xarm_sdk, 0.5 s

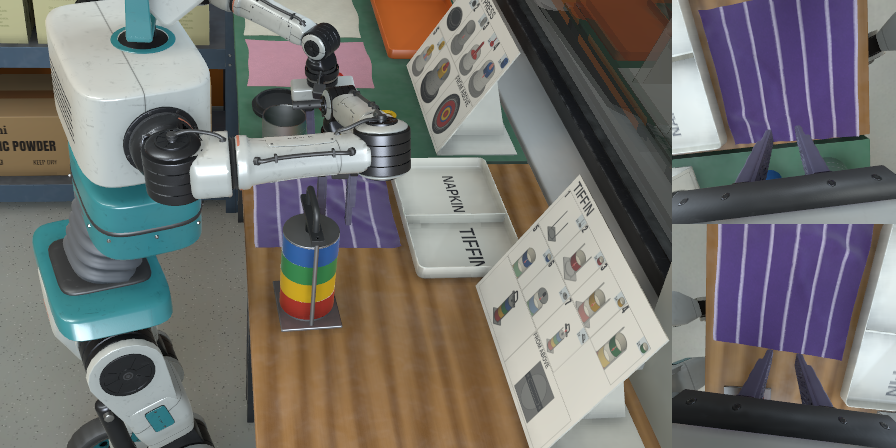R 422 -29 72, 2 -1 -100, 95 -31 2, 40. L 497 199 73, 9 -2 -100, -95 31 -9, 40. Base. Camera -258 -1398 1222, 36 71 -61, 91 -40 7
right.set_servo_cartesian([421.7, -29.5, 71.6, 178.7, -0.1, 71.9])
right.set_gripper_position(264)
left.set_servo_cartesian([496.9, 198.5, 73.0, -174.9, 0.6, -108.2])
left.set_gripper_position(263)
base.move(0.0, 0.0, 0.0)

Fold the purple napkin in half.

right.set_servo_cartesian([311.6, 15.0, 66.8, 178.1, 0.1, 71.1])
left.set_servo_cartesian([394.8, 260.7, 66.7, -176.9, 0.0, -108.6])
